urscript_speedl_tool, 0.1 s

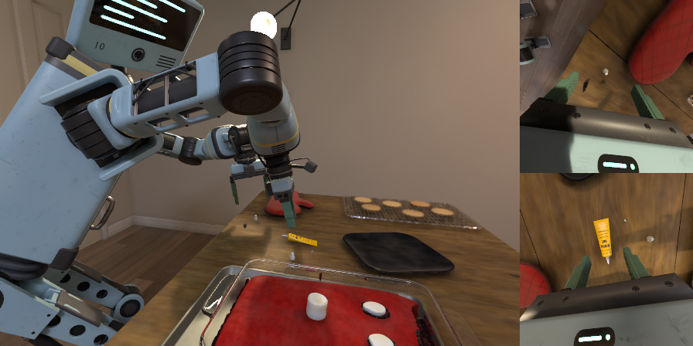R 89 264 703, 25 97 -4, -17 0 -99, 59. L -22 254 873, 16 99 -1, 97 -16 18, 96. Camera 331, 0 19 98, 100 -1 0

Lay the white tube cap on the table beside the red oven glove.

speedl(in_tool([-0.035, 0.018, -0.129, 0.00, 0.00, 0.00]), a=5) # right
rq_move(42) # right
speedl(in_tool([0.006, -0.022, -0.083, -0.50, -0.14, 0.39]), a=5) # left
rq_move(0) # left
